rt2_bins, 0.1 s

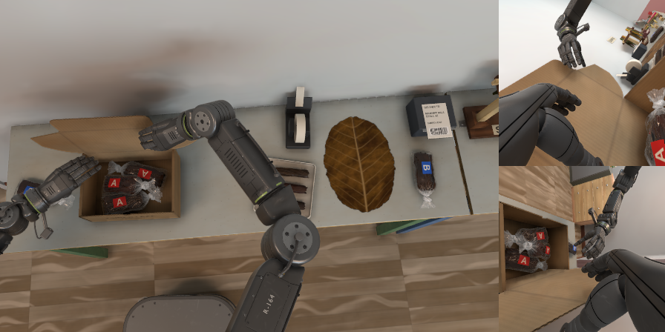R 614 -76 267, 48 31 -82, -55 84 0, 81, tips 12 -10 103, 18 88 105, 3 90 106, -10 90 102, -23 85 87. L 541 143 170, 57 -41 -71, -30 70 -64, 81, tips 13 11 103, 18 -89 104, 3 -90 105, -10 -90 102, -23 -88 86. Base. Camera 267 -281 1231, 26 1 -96, -2 -100 -1

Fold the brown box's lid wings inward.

0 128 128 128 128 128 128 0 128 128 128 128 128 128 128 128 128 128 128 128 128 128 128 130 132 134 136 123 118 0 128 128 128 128 128 128 128 128 128 128 128 128 128 128 128 128 128 128
